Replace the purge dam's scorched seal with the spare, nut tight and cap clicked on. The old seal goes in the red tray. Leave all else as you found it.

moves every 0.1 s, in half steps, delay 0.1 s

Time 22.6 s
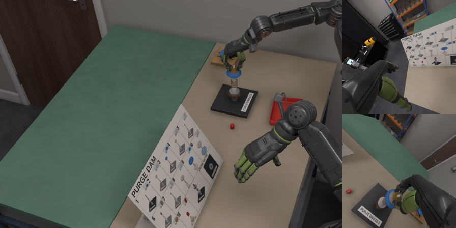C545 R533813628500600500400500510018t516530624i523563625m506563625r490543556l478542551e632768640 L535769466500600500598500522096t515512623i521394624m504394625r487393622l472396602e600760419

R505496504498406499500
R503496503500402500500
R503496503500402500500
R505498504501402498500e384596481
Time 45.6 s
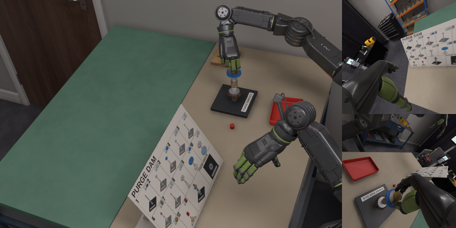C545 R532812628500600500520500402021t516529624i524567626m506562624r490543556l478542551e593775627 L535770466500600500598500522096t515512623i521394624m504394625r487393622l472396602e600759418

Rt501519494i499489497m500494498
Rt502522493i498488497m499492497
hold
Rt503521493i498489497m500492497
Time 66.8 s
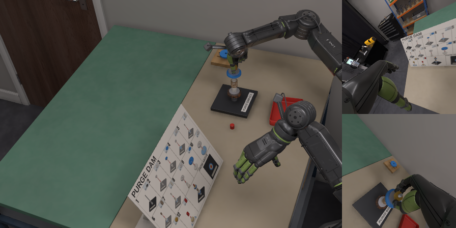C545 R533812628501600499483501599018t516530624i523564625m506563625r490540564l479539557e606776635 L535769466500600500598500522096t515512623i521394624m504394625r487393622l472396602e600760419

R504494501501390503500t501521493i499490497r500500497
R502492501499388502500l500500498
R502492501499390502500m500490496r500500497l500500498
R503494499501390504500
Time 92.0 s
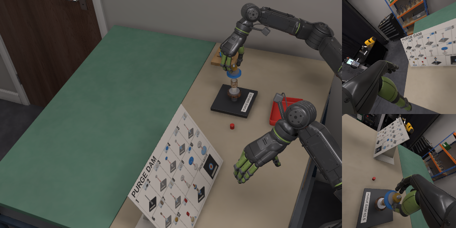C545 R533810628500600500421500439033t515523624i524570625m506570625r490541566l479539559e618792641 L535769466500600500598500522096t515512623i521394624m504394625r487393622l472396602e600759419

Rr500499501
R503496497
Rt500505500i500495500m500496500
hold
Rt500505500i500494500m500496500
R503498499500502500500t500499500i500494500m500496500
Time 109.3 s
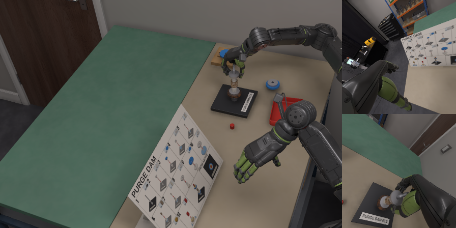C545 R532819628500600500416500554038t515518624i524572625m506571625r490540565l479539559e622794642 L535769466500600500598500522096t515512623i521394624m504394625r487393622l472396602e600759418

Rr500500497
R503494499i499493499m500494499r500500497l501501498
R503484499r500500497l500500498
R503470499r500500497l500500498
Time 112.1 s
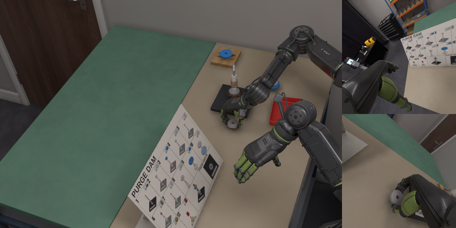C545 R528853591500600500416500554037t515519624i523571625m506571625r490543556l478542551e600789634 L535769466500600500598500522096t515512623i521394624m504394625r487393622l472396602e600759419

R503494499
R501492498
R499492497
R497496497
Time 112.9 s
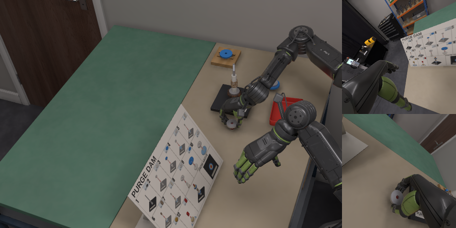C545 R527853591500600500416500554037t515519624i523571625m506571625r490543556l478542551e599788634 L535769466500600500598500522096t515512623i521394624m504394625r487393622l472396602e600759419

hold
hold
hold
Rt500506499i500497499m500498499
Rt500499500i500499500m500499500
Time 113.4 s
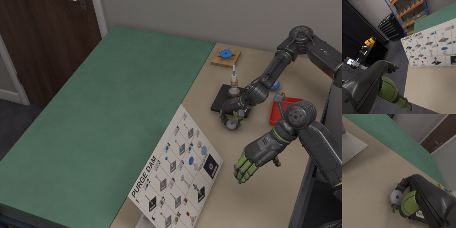C545 R527853591500600500416500554037t515519624i523571625m506571625r490543556l478542551e599788634 L535769466500600500598500522096t515512623i521394624m504394625r487393622l472396602e600759419

R503498499500498500500t500498500i500502500m500502500
R503496499t500496500i500504500m500504500
R503486499t500491500i500513500m500513500r500499502l500499501
R503474499t500489500i500514500m500514500r501496503l501498505
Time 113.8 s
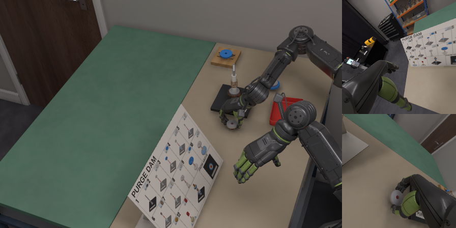C545 R527853591500600500415500553044t515515624i524575625m506574625r490543556l478542551e600788634 L535769466500600500598500522096t515512623i521394624m504394625r487393622l472396602e600759419

R503456499t500493500r500499505l500499504
R501444496r500499503l501498504
R501450496500502500500i500501500r500501505l501499504
R503464499l501499504
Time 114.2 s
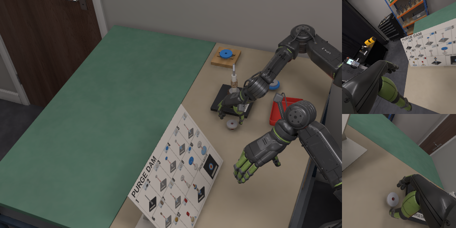C545 R527843591500600500416500554065t515506624i524587625m506586625r490541561l479539556e601787634 L535769466500600500598500522096t515512623i521394624m504394625r487393622l472396602e600759419

R503482499r500501503
Rr500500502
Rl500500501
Rr500499501
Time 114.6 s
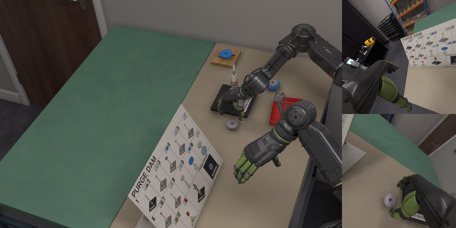C545 R527841591500600500416500554066t515506624i524587626m506587625r490541565l479539560e601787634 L535769466500600500598500522096t515512623i521394624m504394625r487393622l472396602e600759419

hold
R503496499t500498500i499503500m500495499
Rt500493501i496509501m499479490
Rt500486500i494515499m499464472
Rt500485499i493514498m500466461r500500501
Rt500489498m502481463
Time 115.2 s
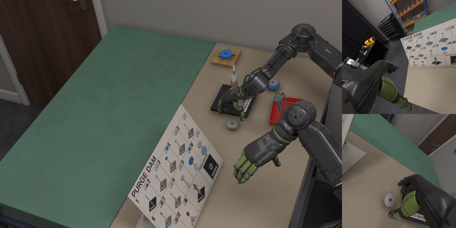C545 R527841591500600500416500554068t515493624i517602625m505550597r490540566l479539560e601787634 L535769466500600500598500522096t515512623i521394624m504394625r487393622l472396602e600759419

hold
hold
Rm500500497
R504496499t501505502i500490502
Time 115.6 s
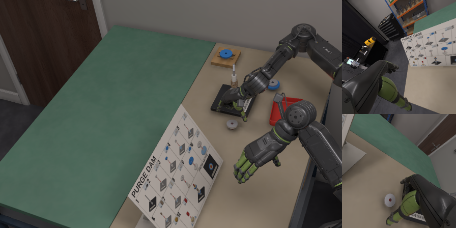C545 R527841591500600500416500554072t515487623i515606624m506544575r490540566l479539560e601787634 L535769466500600500598500522096t515512623i521394624m504394625r487393622l472396602e600759419

R512488502499502502500t501512502i500483502m500500499
R523478507497506503500i500485501
R541460517492512506500t500511500i500489500
R557444524489516509500i500489500
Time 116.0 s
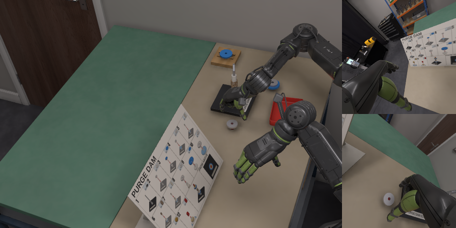C545 R530838592499600498418500557053t516498625i515589626m506544574r490540566l479539560e606788637 L535769466500600500598500522096t515512623i521394624m504394625r487393622l472396602e600759419

R568434530486520510500i500489500
R574430531486522510500t500504499i500491500
R572434537486524512500t500510500
R565442546485524514500t500511500e574544511
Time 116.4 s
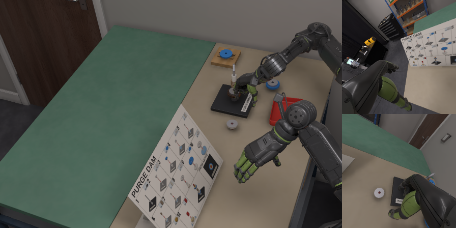C545 R545822600487598487429500570037t515508625i515576626m506544574r490540566l479539560e622794642 L535769466500600500598500522096t515512623i521394624m504394625r487393622l472396602e600759419

R551458558486526517500t500510500e572552506
R536476566486526517500t500499500i500497500e569552501
R519498575486526517500t500503500i500493499m500500498r500500498l500501499e566548496
R504514583488528519500t500501500i500499500m500499500r500500499l500501500e562542490
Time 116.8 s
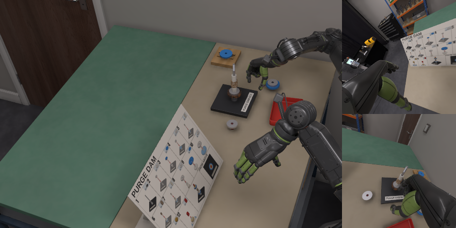C545 R552817612474595481441500581030t515514625i515573626m506544574r490540566l479539560e638805643 L535769466500600500598500522096t515512623i521394624m504394625r487393622l472396602e600759419

R492526586490528520500t500507499i500497499m500500499l500500499e555536490
R482530578492524519500t500503500i500504500m500500501r500500501l500500501e541530490
R468532555495520515500e512512495
R452528527496514511500e486490504
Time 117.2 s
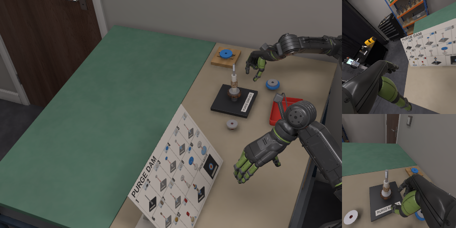C545 R547823630457588480459500591025t515519625i515573625m506544574r490540566l478539560e646810641 L535769466500600500598500522096t515512623i521394624m504394625r487393622l472396602e600759419

R444524499e464476510
R443518482e451470510
R456514480e458474506
R473510487e472484502
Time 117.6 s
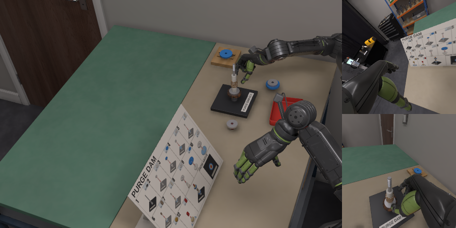C545 R535829629455587481461500592025t515519625i515575625m506544574r490540566l478539560e637805643 L535769466500600500598500522096t515512623i521394624m504394625r487393622l472396602e600760419

R488504492
hold
hold
hold
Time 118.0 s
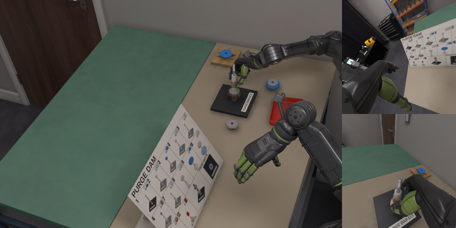C545 R533829628454587481461500592025t515519625i515575625m506544574r490540566l478539560e635804643 L535769466500600500598500522096t515512623i521394624m504394625r487393622l472396602e600759419

hold
Rt500506500i500496500
R503496499499502502500
Rt500506500i500496500
R503496499t499505500i499496500
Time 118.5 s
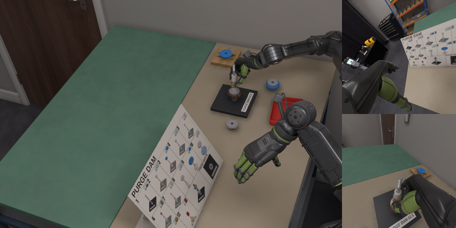C545 R533829628454586481462500593017t516525625i516570625m506544574r490540566l478539560e635804643 L535769466500600500598500522096t515512623i521394624m504394625r487393622l472396602e600759419

Rt499505500i499496500
Rt500505500i500496500
Rt500501499i500495500
Rt501505498i501496499l501500499
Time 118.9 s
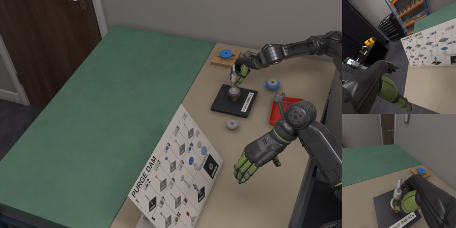C545 R533829628454586481462500593013t515527625i515568626m506544574r490540566l478539560e635804643 L535769466500600500598500522096t515512623i521394624m504394625r487393622l472396602e600759419

Rt501513496i502489497m500500498r500500498l501500498
Rt502520494i503483494m500500497r500500497l501500497
Rt502521494i503481494m500500497
Ri502482494m500500497r500500497l500500497
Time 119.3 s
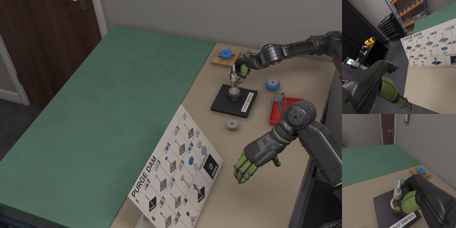C545 R533829628454586481462500593011t515529624i516566625m507544571r490540563l479539557e635804643 L535769466500600500598500522096t515512623i521394624m504394625r487393622l472396602e600759419

R503494499m500500497r500500497
R503484499m500500497r500500497l500500498
R503470499m500500497r500500497l500501498
R503448499
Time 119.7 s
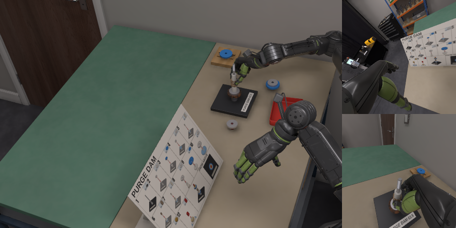C545 R533827628454586481462500593011t515529624i515566625m507544568r490540560l479540554e635804643 L535769466500600500598500522096t515512623i521394624m504394625r487393622l472396602e600759419

R503428499t503520494m500500497r500501497l500501498
R503418499
R503416499m500500497l500501498
R501418498m500501498r499501499
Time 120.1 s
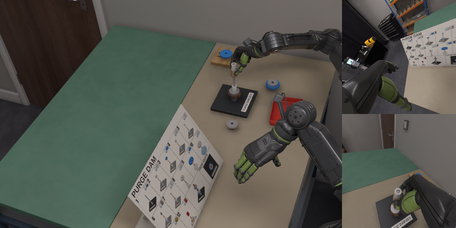C545 R533811628454586481462500593011t515529624i515566625m507544564r491541557l478541552e630800643 L535769466500600500598500522096t515512623i521394624m504394625r487393622l472396602e600759419

R502418501
R506428508
R510442522r500501499
R517468541e503512499
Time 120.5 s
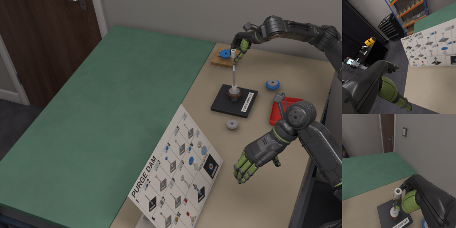C545 R534795632454586481462500593011t515529624i515566625m507545563r490542556l478542551e626796643 L535769466500600500598500522096t515512623i521394624m504394625r487393622l472396602e600759419

R521498559
R523536562
R521566555
R519582548
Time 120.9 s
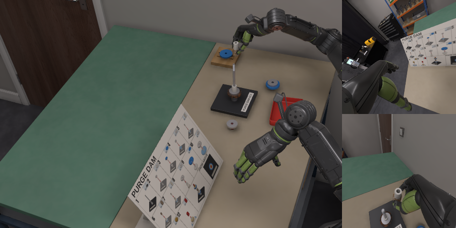C545 R538805645454587481462500593011t515529624i515566625m507545563r490542556l478542551e633804643 L535769466500600500598500522096t515512623i521394624m504394625r487393622l472396602e600759418

R516588543
R517592541e549542490
R517592541e545540489
R517594541e542534488
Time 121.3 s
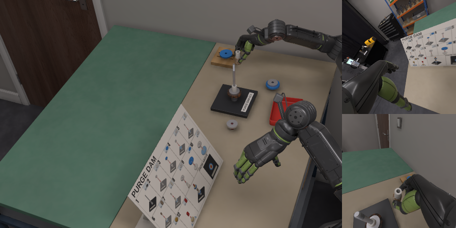C545 R540826654454587481462500592011t515529624i515566625m507545563r490542556l478542551e644812641 L535769466500600500598500522096t515512623i521394624m504394625r487393622l472396602e600760419

R517592541e535526488
R516594536e533524487
R513590527e524522489
R508576515e516520490
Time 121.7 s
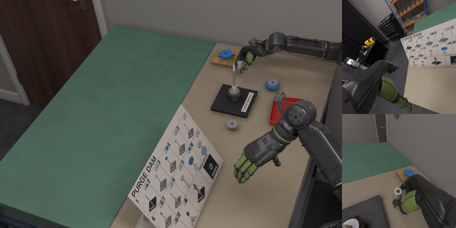C545 R542847661454587480462501592011t515529624i515566625m507545563r490542556l478542551e650817639 L535769466500600500598500522096t515512623i521394624m504394625r487393622l472396602e600760419

R505558506
R503534499
R503518499
R503506499
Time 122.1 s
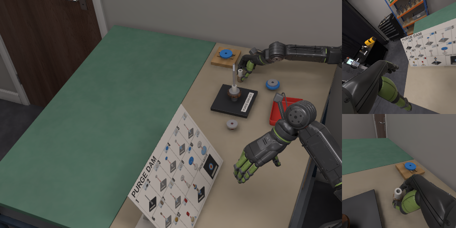C545 R542854662453586481462500592011t515529624i515566625m507545563r490542556l478542551e651819638 L535769466500600500598500522096t515512623i521394624m504394625r487393622l472396602e600759419

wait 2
Rt501515496i502486496
R503500499500498500500t501505499i501495499
Rt500499500i500501500
R503498499t500497500i500503500
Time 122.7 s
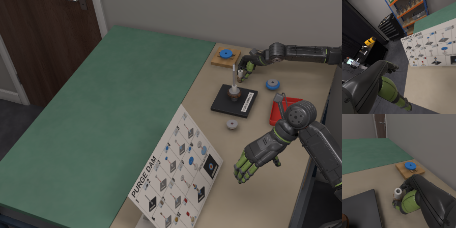C545 R542854662453586480461500592013t516528624i515567625m507545563r490542556l478542551e652819638 L535769466500600500598500522096t515512623i521394624m504394625r487393622l472396602e600759419

R503486499t500495500i500505500
R501466498t500481500i500517500m500499505r500500503l500499501
R501440496t500484500i500514500m500498507r500499504l500498505
R502426492m500499507r500498507l500499504e492488506
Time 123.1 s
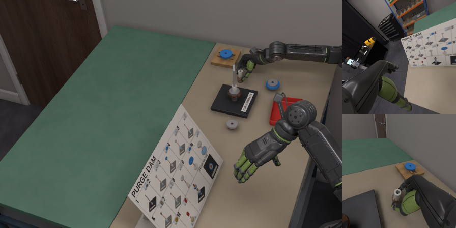C545 R543848662453586480461500592034t515513625i515582625m507543568r490542559l478540553e651818638 L535769466500600500598500522096t515512623i521394624m504394625r487393622l472396602e600759419

R507436477498500508500m500500506r500500504e505504497
R511458457495500517500r500500503l501500502e521522488
R516478436490500524500r500500502e537538476
R519488424489500530500r500500502l500500502e546550466
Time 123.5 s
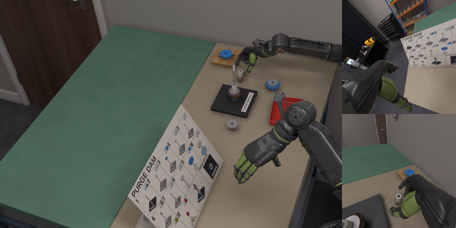C545 R544838653445580477461500592039t515510624i515584625m507543573r490541564l479540557e655822636 L535769466500600500598500522096t515512623i521394624m504394625r487393622l472396602e600759419

R518492428487500534500m499500501r500500502l500500502
R517496440485500535500e549544459
R512496454485500535500t500501500r500499501e547530462
R511500464487500536500r500499501l500499501e545524464
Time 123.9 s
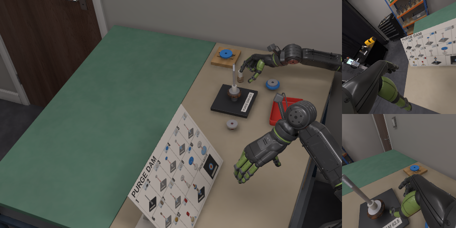C545 R547836641428563470462500592039t515510624i515583625m506543574r490541565l478540559e666831628 L535769466500600500598500522096t515512623i521394624m504394625r487393622l472396602e600759419

R507502471487500536500e539524464
R501504475487500534500e528528465
R486508472489500530500l501500500e505534472
R470514470490500524500e484538478
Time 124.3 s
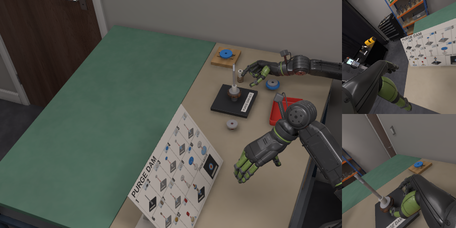C545 R546837634414538465462500593038t515510624i515584625m506543574r490540566l478539559e671837620 L535769466500600500598500522096t515512623i521394624m504394625r487393622l472396602e600760419

R453514471493500515500e462532494
R444516472e451518510
R452518479e457506516
R469514486e471500514
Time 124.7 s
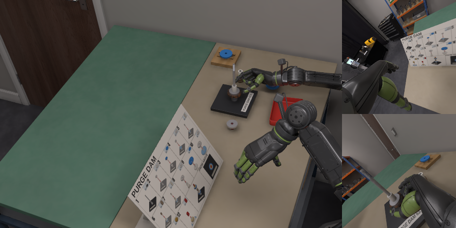C545 R536840629412531464462500592038t515510624i515583625m506543574r490540566l479539559e662842621 L535769466500600500598500522096t515512623i521394624m504394625r487393622l472396602e600759419

R486506491e487500508
hold
hold
hold
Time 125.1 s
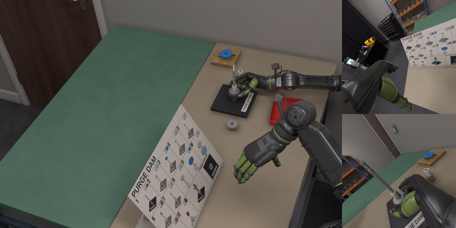C545 R533841627412531464462500593038t515510624i515584625m506543574r490540566l479539559e660842622 L535769466500600500598500522096t515512623i521394624m504394625r487393622l472396602e600759419

hold
R501502503t500504500i500494500
R501504504e502490507
R501504503t499504500i500495500e503486509
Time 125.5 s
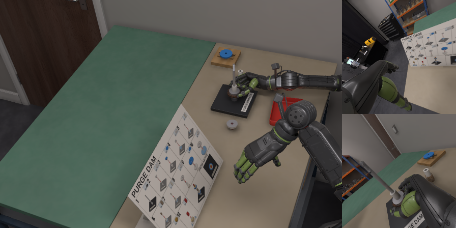C545 R533842628412531464462500593032t515514624i515578625m506543574r490540566l479539559e661841622 L535769466500600500598500522096t515512623i521394624m504394625r487393622l472396602e600759419

Rt499504500i500495500e503488509
R503500499i500495500
Rt500504500e502492507
R503500499t500504500i500496500
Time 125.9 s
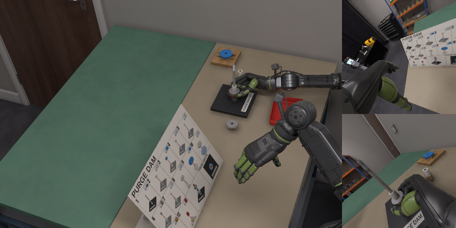C545 R533843628412531464462500593027t515517625i515575625m506543574r490540566l479539559e661839624 L535769466500600500598500522096t515512623i521394624m504394625r487393622l472396602e600759419

Rt500505500i500501500e502488507
Rt500505500
R501500498t500504499i500495499e501490509
Rt500510498i501486498m501500497r500500497l500500498e500494506
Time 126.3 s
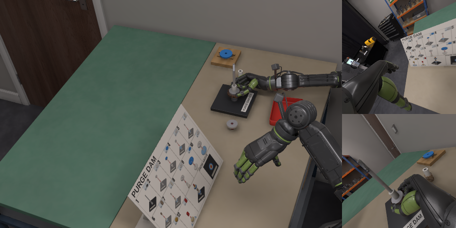C545 R533843628412531464462500593024t516520624i515575625m506543574r490540566l479539559e661837625 L535769466500600500598500522096t515512623i521394624m504394625r487393622l472396602e600759419

R500500500t500518496i502480496
Rt500519496i502479495m500500497r500500497l501500497
Rt501521495m500500497r500500497
R503498499m500500497r500500497l501501498
R503488499m500500497r500500497l500500498
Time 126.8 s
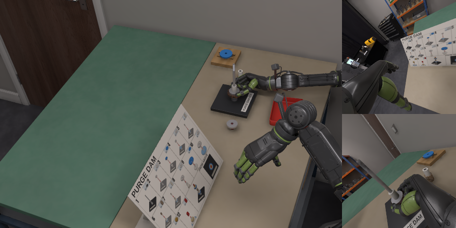C545 R533843628412531464462500593024t516520624i516573625m506543570r490540562l479539556e661837626 L535769466500600500598500522096t515512623i521394624m504394625r487393622l472396602e600759419

R501472498m500500497r500500497l500500498
R503444499501498503500
R504426499m500500497r500501497l500501498
R503418499
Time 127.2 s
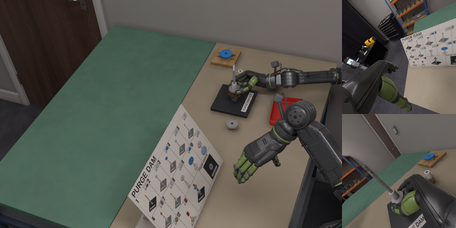C545 R533834628412531463461500592022t515520624i515572625m506543566r490540559l479540553e661831630 L535769466500600500598500522096t515512623i521394624m504394625r487393622l472396602e600759419

R501418498t501514497i502487497m500501497l500501498
R501418498t500508499i501492499r499501499
R501416498l500501499
R503418499t500510498i501491498m500501499r500501499
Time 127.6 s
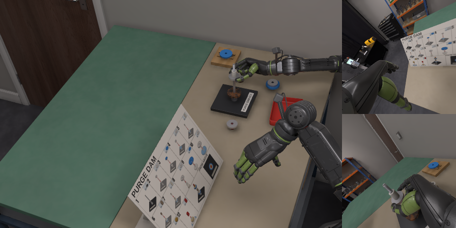C545 R533817628412531463461500592024t515519624i515573625m506544563r490541557l478541551e658821635 L535769466500600500598500522096t515512623i521394624m504394625r487393622l472396602e600759419

R503418499t501510499i501492499r500502499
R504426508t501512498i501490498
R509440519t501513498i501487498
R515464545t502515497i502485497e511494499
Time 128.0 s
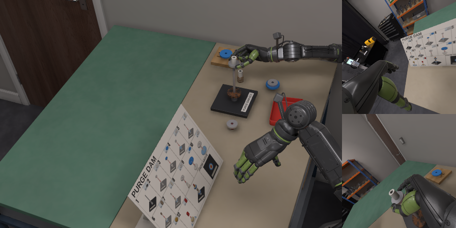C545 R534803630412531463461500592024t515520624i515573625m506545562r490543556l478541551e656815638 L535769466500600500598500522096t515512623i521394624m504394625r487393622l472396602e600759419

R522490563t502513497i502487497
R525522573t501509498i501492498
R525550568
R523572562
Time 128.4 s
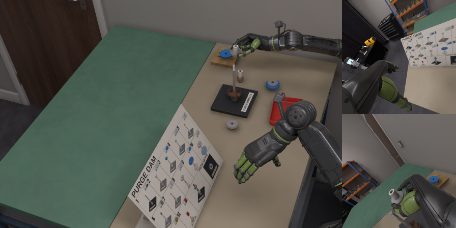C545 R538806645412531463461500592024t515520624i515573625m506545562r490543556l478541551e663814636 L535769466500600500598500522096t515512623i521394624m504394625r487393622l472396602e600759419

R519584554t500510499i501490499
R517588552t501512498i502488498
R518586550t501514497i502486497
R518588543t501516497i502484497
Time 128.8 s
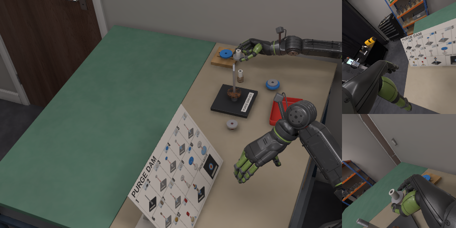C545 R541823656412531463461500592024t515520624i515573625m506545562r490543556l478541551e668814635 L535769466500600500598500522096t515512623i521394624m504394625r487393622l472396602e600760419

R514588536500502500500t502518496i502482496
R507576519t502520496i502480495
R503558505
R503536499
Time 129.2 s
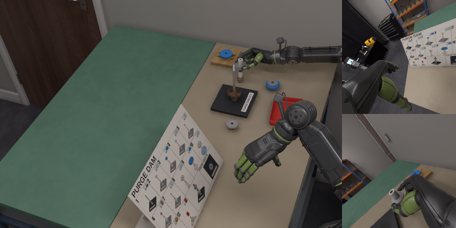C545 R543842662412530463462500592023t515521624i515573625m506545562r490543556l478541551e666818634 L535769466500600500598500522096t515512623i521394624m504394625r487393622l472396602e600760419

R503518499t501516496i502483496
R501506496t501510498i502489498
Rt500508499i501491499
Rt500510498i502489498
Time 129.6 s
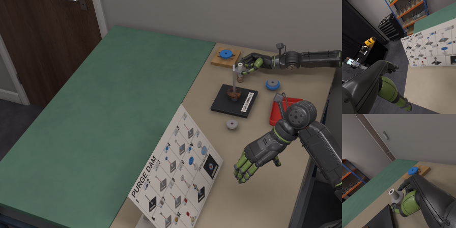C545 R543844662412530464462500592024t516520624i515573625m506545562r490543556l478541551e666820633 L535769466500600500598500522096t515512623i521394624m504394625r487393622l472396602e600760419

Rt500513497i502487497
Rt500511498i501489498
Rt500503500i500497500
R503500499500498500500t500499500i499502500
Rt500497500i500503500
R502498501t500495500i500505500
